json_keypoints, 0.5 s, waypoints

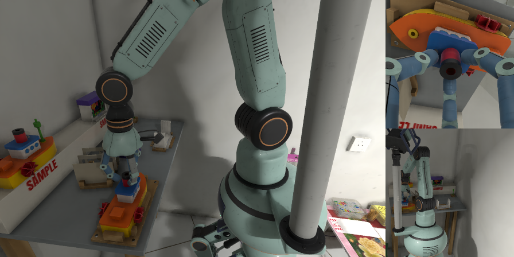R 321 117 121, 1 1 -100, 22 98 1, 32, tips 0 -24 147, 21 12 147, -21 12 146. Base. Camera 111 515 495, 8 -88 -46, -99 -11 5
{"arm": {"points": [320.5, 116.0, 241.0, 315.7, 91.5, 120.8, 327.1, 142.6, 121.3], "thumb": [0.0, -24.2, 146.8], "index": [21.0, 11.9, 146.7], "middle": [-21.0, 12.1, 146.2]}, "base": [0.0, 0.0, 0.000]}

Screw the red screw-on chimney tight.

{"arm": {"points": [321.0, 116.2, 241.1, 341.9, 100.7, 121.1, 301.1, 133.3, 121.1], "thumb": [0.0, -24.3, 146.8], "index": [21.0, 11.8, 146.8], "middle": [-20.3, 11.4, 146.1]}}
